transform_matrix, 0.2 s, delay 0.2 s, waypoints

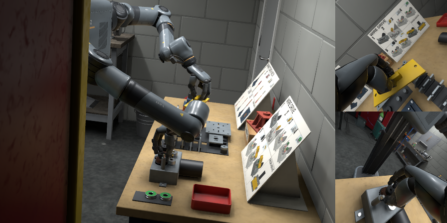R 502 -196 938, -10 7 -99, -82 56 12, 33, tips 17 22 124, 26 71 124, 6 72 125, -13 40 67. L 507 192 1044, 0 -1 -100, -100 5 0, 7, tips 17 -34 123, 24 -58 125, 6 -57 125, -14 -43 56. Base. Camera 928 -1528 1534, -29 91 -30, 94 33 10
right matrix: -0.567 -0.817 -0.102 0.502 -0.823 0.564 0.066 -0.196 0.003 0.121 -0.993 0.938; gripper: 0.033; thumb: 0.017 0.022 0.124; index: 0.026 0.071 0.124; middle: 0.006 0.072 0.125; ring: -0.013 0.040 0.067
left matrix: -0.047 -0.999 0.004 0.507 -0.999 0.047 -0.005 0.192 0.005 -0.004 -1.000 1.044; gripper: 0.007; thumb: 0.017 -0.034 0.123; index: 0.024 -0.058 0.125; middle: 0.006 -0.057 0.125; ring: -0.014 -0.043 0.056
base: 0.000 0.000 0.000

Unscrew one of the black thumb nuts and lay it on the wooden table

right matrix: -0.561 -0.821 -0.101 0.502 -0.828 0.556 0.074 -0.197 -0.004 0.125 -0.992 0.939; gripper: 0.022; thumb: 0.017 0.028 0.124; index: 0.026 0.067 0.125; middle: 0.006 0.067 0.125; ring: -0.013 0.040 0.066
left matrix: -0.048 -0.999 0.004 0.506 -0.999 0.048 -0.005 0.192 0.005 -0.004 -1.000 1.045; gripper: 0.000; thumb: 0.023 -0.073 0.102; index: 0.022 -0.032 0.112; middle: 0.006 -0.037 0.113; ring: -0.013 -0.043 0.056
